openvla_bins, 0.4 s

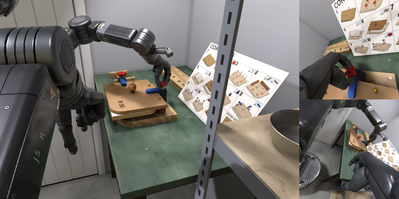R -144 74 431, -1 88 47, 3 -47 88, 35, tips 15 12 124, 15 81 125, 6 43 75, -10 40 67, -21 39 59. L 52 -72 921, -1 88 47, -62 37 -69, 27, tips 15 -27 124, 24 -68 125, 6 -71 124, -9 -40 62, -21 -39 55. Base. Camera 492, 1 -88 -47

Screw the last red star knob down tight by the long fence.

127 128 128 128 128 128 92 128 128 128 128 128 128 128 128 128 128 128 128 128 128 128 127 128 129 128 209 170 31 129 124 126 127 130 128 128 130 128 127 128 126 128 127 126 128 128 128
